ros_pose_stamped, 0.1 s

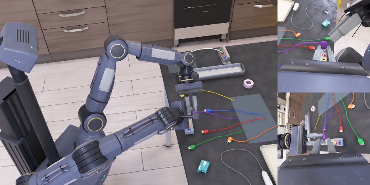R 458 372 150, 13 79 -60, 42 -59 -69, 22. L 452 416 121, 42 -58 -70, -77 -63 7, 18. Camera 790 -529 1204, -39 61 -69, 88 48 -7
right_pose: {position: {x: 0.4582, y: 0.3717, z: 0.1505}, orientation: {x: -0.878, y: -0.165, z: -0.154, w: 0.422}}
right_gripper: {position: 0.0220}
left_pose: {position: {x: 0.4522, y: 0.4158, z: 0.1210}, orientation: {x: 0.839, y: -0.381, z: 0.336, w: 0.195}}
left_gripper: {position: 0.0179}

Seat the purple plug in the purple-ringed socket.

right_pose: {position: {x: 0.4606, y: 0.3765, z: 0.1465}, orientation: {x: -0.878, y: -0.165, z: -0.154, w: 0.422}}
left_pose: {position: {x: 0.4523, y: 0.4157, z: 0.1210}, orientation: {x: 0.839, y: -0.381, z: 0.336, w: 0.195}}
left_gripper: {position: 0.0003}
